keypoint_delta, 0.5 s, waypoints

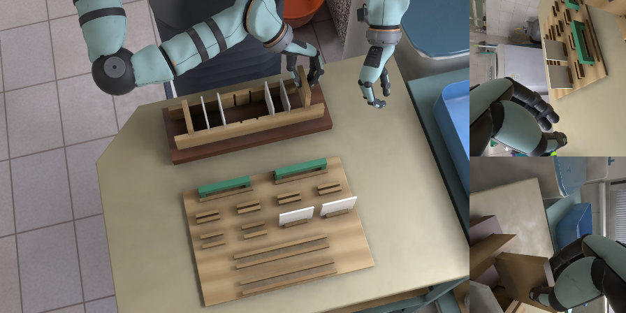R 92 1112 642, 7 84 -54, 97 7 24, 7, tips 13 29 105, 18 49 105, 2 48 104. L 244 1066 578, 42 85 -32, 60 0 80, 12, tips 13 -27 105, 17 -51 105, 4 -52 105. Base. Camera 1232, -5 92 39, 100 5 0

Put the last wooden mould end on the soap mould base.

R501522499506500503492499499t500514495i500494498m500494497 L500500500502500503496500497t500500500i501500500m499500500 B500500500
